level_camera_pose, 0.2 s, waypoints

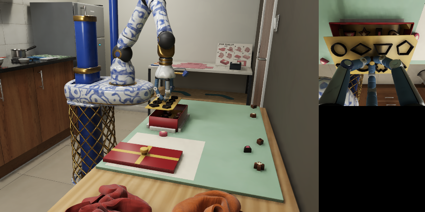R 30 299 1130, 0 100 0, -73 0 -69, 8, tips 0 -12 146, 11 6 146, -10 6 146. Base. Camera 424, 1 29 96, 100 -2 0
R508575533500600500427500431008t500500500i500500500m500500500 B500500500

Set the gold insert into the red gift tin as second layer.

R508576532499600500427499432000t500509495i488492493m513493492
